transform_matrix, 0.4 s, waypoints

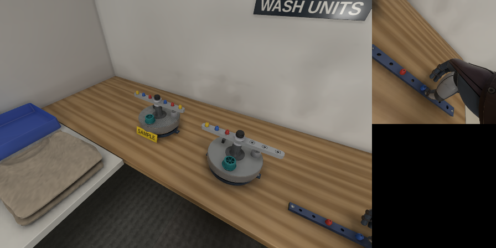R 502 -276 59, -1 0 -100, 100 1 -1, 26, tips 12 20 104, 20 59 105, 5 59 105, -8 34 55, -18 33 50. Base. Camera 124 41 539, 66 41 -63, 52 -85 0
matrix: -0.010 1.000 -0.007 0.502 1.000 0.010 0.004 -0.276 0.004 -0.007 -1.000 0.059; gripper: 0.026; thumb: 0.012 0.020 0.104; index: 0.020 0.059 0.105; middle: 0.005 0.059 0.105; ring: -0.008 0.034 0.055; little: -0.018 0.033 0.050
base: 0.000 0.000 0.000

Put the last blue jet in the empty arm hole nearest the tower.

matrix: -0.003 1.000 -0.003 0.503 1.000 0.003 -0.001 -0.275 -0.001 -0.003 -1.000 0.035; thumb: 0.013 0.020 0.104; ring: -0.008 0.033 0.055; little: -0.017 0.033 0.050
